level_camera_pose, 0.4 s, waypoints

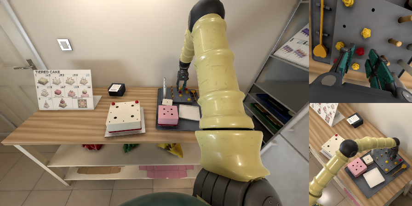R 228 536 889, 0 100 0, -100 0 6, 37. Base. Head -37 38. Camera 616, 0 62 78, 100 0 0
R557634472500600500400500506037 B500500500 E500500

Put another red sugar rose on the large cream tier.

R557641472 E501500
